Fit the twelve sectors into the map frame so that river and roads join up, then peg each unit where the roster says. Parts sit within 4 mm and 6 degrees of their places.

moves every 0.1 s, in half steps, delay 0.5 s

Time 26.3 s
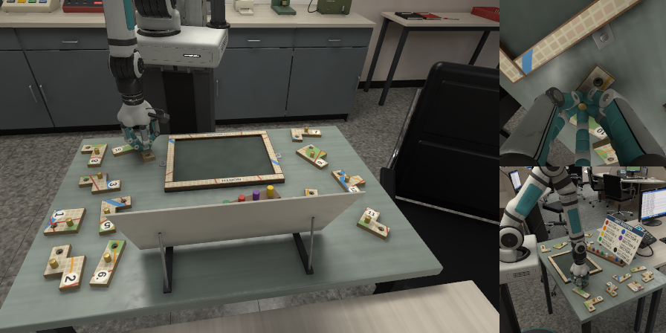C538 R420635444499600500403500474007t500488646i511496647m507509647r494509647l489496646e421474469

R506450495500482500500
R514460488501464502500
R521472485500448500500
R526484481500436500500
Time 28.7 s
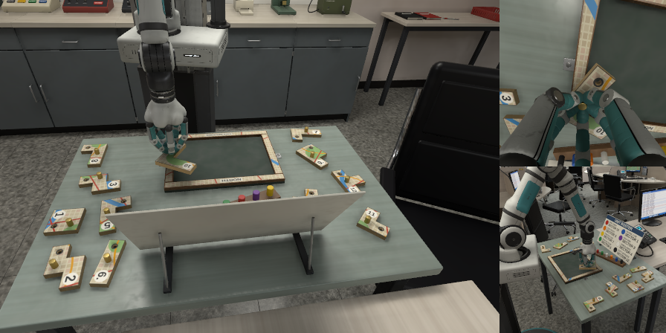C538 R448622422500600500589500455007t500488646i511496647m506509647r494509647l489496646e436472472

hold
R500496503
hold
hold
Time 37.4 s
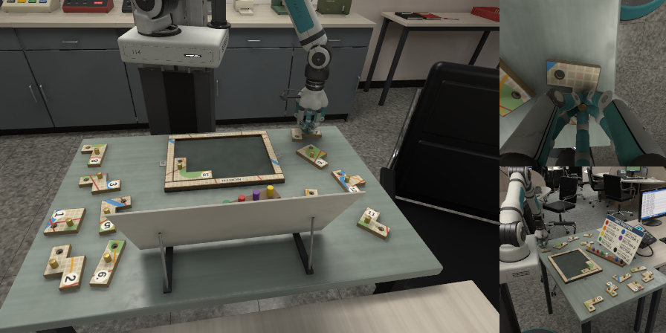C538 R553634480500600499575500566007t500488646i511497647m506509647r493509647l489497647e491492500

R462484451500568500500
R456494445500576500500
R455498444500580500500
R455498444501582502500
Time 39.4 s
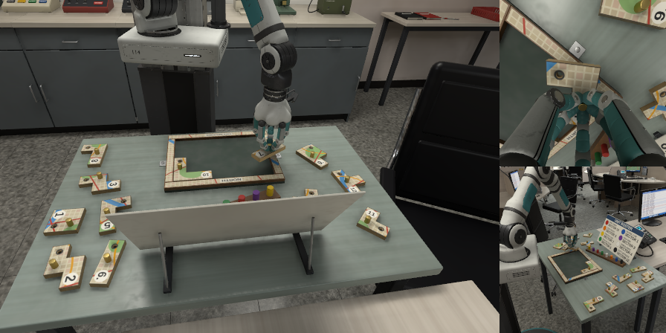C538 R515622428500600500477500403007t500489646i511497647m507509647r493509646l489497647e467483476

R495520497
hold
R498498501500500500500
hold
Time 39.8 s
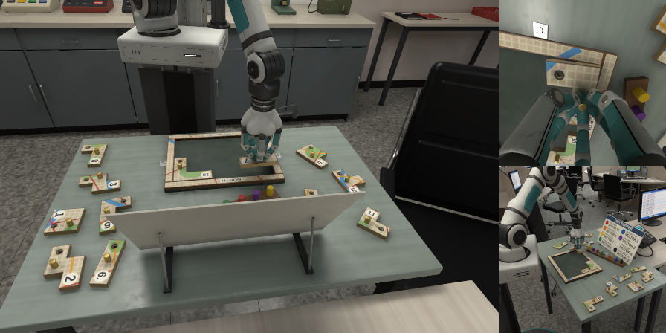C538 R508626419500600500440500420007t500489646i511497647m507509647r493510646l489497647e465486471

hold
hold
hold
R498496504
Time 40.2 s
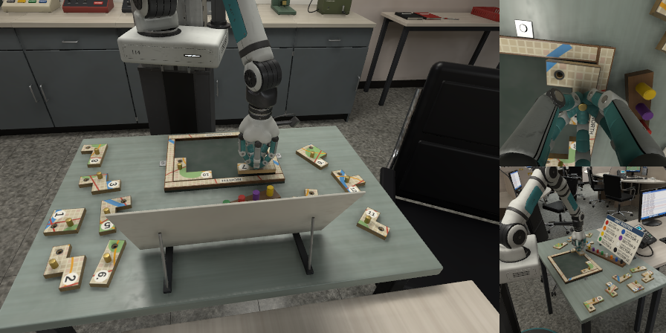C538 R508628419500600500437500422007t500489646i511497647m507509647r493509646l489497647e466488470

hold
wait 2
R497500505499496498500
R495504507499494498500t500513492i479508486
hold
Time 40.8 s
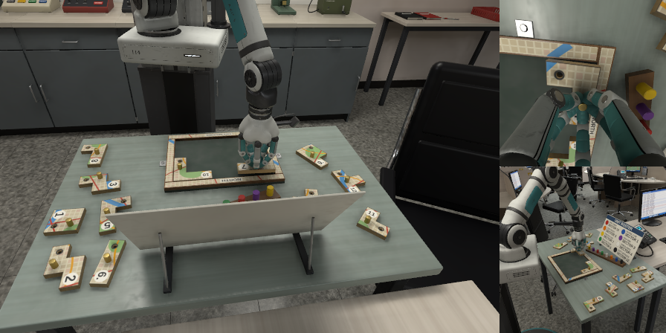C538 R508628419500600500437500422007t500489646i511497647m507509647r493509646l489497647e466488470

R497500503500498500500
R497506503
R497512503
R498514501
R498512501
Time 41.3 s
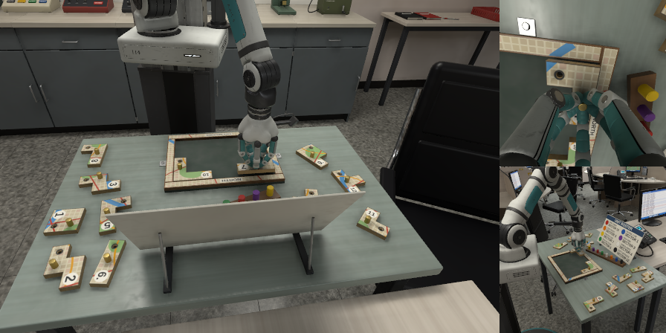C538 R507629419500600499439500421007t500488646i511497647m507509647r494509646l489497647e466488470

R503506500
R504502499
hold
hold
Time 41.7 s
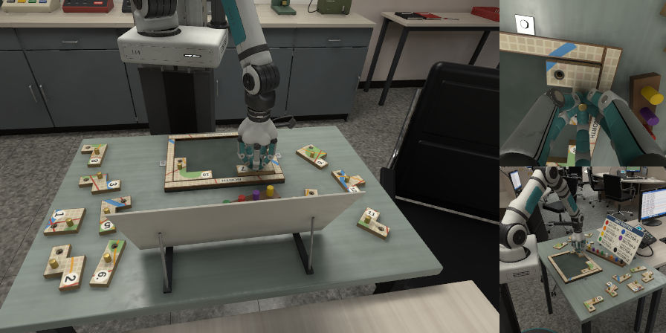C538 R507632419500600500440500420007t500488646i511497647m507509647r494509646l489497647e466489469

hold
R498500501t500507496i489505494m493490493r507491494l512504493
R498502501t500499500i499500500m500499500r500499500l501500500
Ri501500500m500501500r500501500l499500500
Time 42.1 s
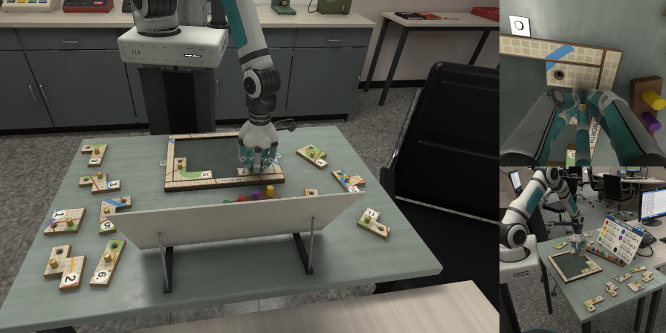C538 R508633419500600500440500420007t500488646i511497647m507509647r493510646l489497647e467490468

Rm500501500
R500500503t500500499i501500499m500501499r500500499l500500499
R498496501t500499499m501501499r500500499l500500499
R498494501t500495499i505498499m503504499r498503499l496498499
R498486501t500491500i509497499m506507499r495507499l491497499
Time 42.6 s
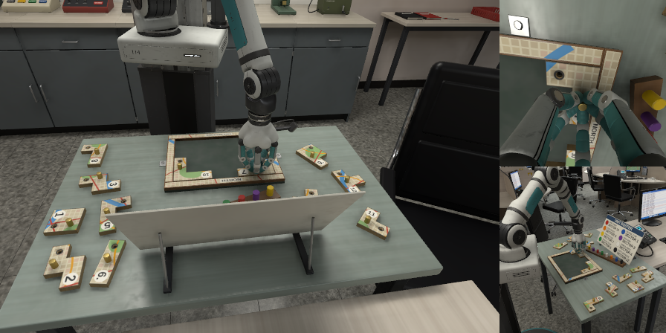C538 R508633419500600499440500420010t500487647i512496648m507510648r492511647l487496648e467490468

R498468504t500491501i509497500m506507500r494508500l490496499
R497454503t500495501r496505500l494498500
R492456496500496500500m502502501
R483470489500492500500
R467486476500488500500
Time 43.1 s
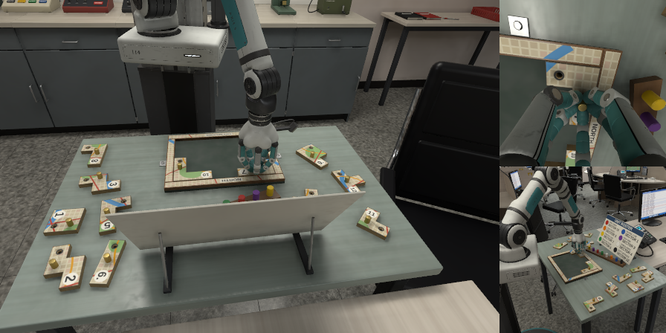C538 R508633419500600499440500420016t500484646i514496647m509513646r491513646l485496647e467490468

R449494464500482500500
R432498450500472500500
R418498441500466500500
R406498432500462500500
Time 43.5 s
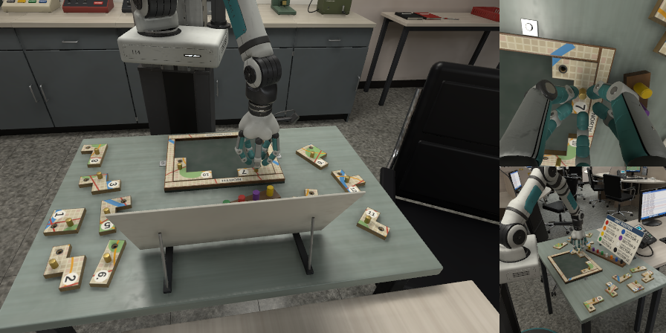C538 R507625418500600499441500419030t500477647i522493647m514519647r487519646l477493646e464485471

R402498428500460500500
R400498425498460501500
R400498425498458501500
R398498426498458501500
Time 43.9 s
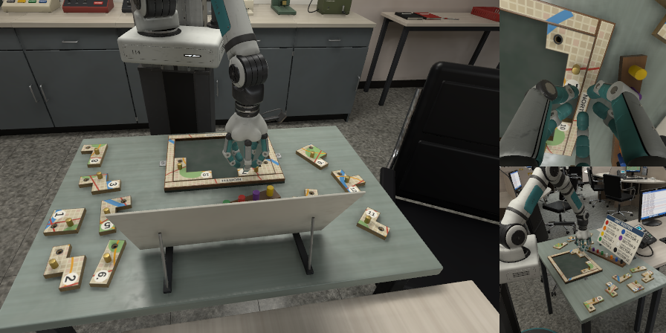C538 R495624409501600500455500411030t500477647i522493647m514519647r487519646l478493646e457485466

R398498426498458501500
R400498425498460501500
R401498426500460500500
R400498428500458500500
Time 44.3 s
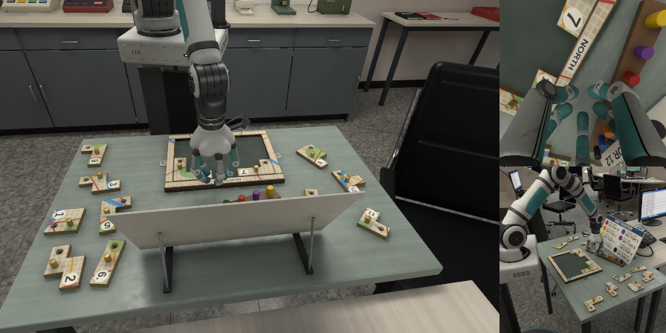C538 R475624393501600500483500401030t500477647i522493647m514519647r487519646l478493646e446488458

R398498426498458501500
R400498425498458501500
R400498425498460501500
R400498425498460501500
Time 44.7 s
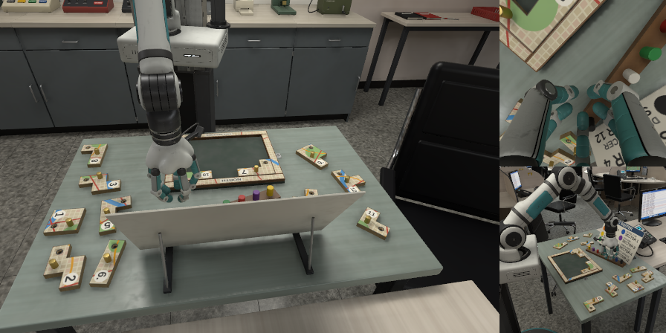C538 R453624377501600500514500401030t500477647i522493647m514519647r487519646l478493646e436494450

R402498428498460501500
R410498434498462501500
R421500444497468500500
R439506455497476500500
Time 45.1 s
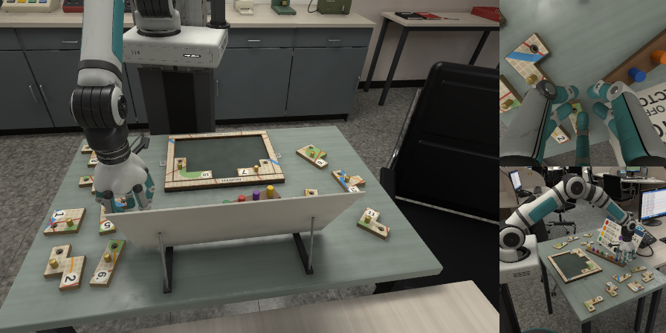C538 R432624360501600501543500410030t500477647i522493647m514519647r487519646l478493646e426505443

R456512469498482501500
R472518482498488501500
R485518492
R494510500500498500500
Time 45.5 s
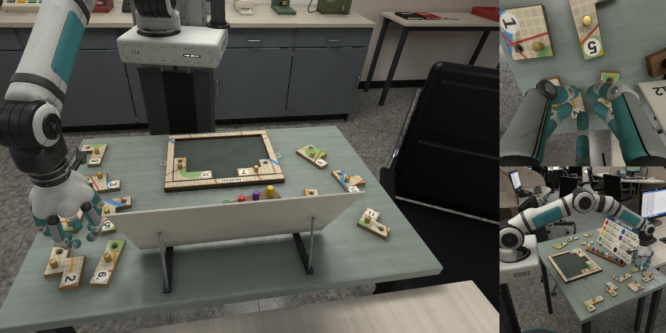C538 R412624345500600501567500426030t500477647i522493647m514519647r487519646l478493646e417521437

hold
R500498503
hold
R500502503t500502500i497501500m498498500l501500500
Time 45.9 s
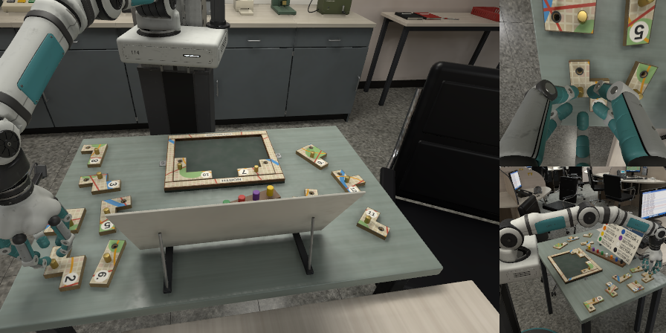C538 R404627338500600500576500434030t500477647i522493647m514519647r487519646l478493646e413533435

R500514503t500505500i494502500m496495500r502497501l504501500
R500528503t500505500
R498530504t500505500i494502499m496495499r503496500l504501500
R498524504t500505500i494502499m496495499r503495499l505501500
R498512501t500505500i494502500m497495500r503495500l505501500
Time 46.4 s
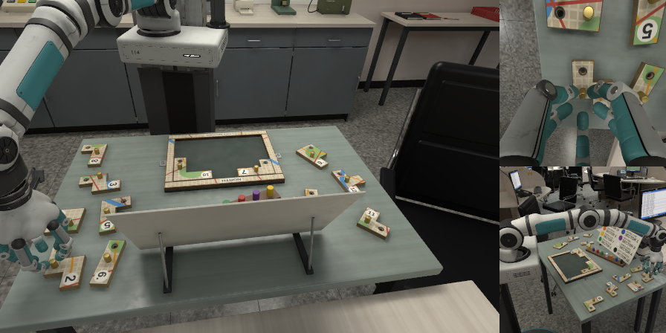C538 R404628338500600500576500435030t500477647i522493647m514519647r487519646l478493646e413534435

Rt500505500i495501500m497496500r503496500l505502500
Rt500505500i495501500m497496500r503496500l505502500
Rt500502500i494502500r504495500l505502500
Rt500502499i497501499m498498499r501498499l502501499
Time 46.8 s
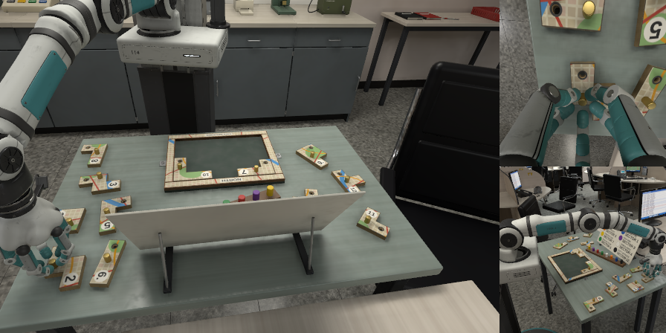C538 R404634338500600501576500435019t500483647i516495647m510513647r489516647l481494647e413538434

Rt500508495i490503493m494491493r506492494l509503494
Rt500513492i483506487m489485488r510486488l516505489
Rt500516490i478507484m487481484r513482485l521507485
Rl520507487
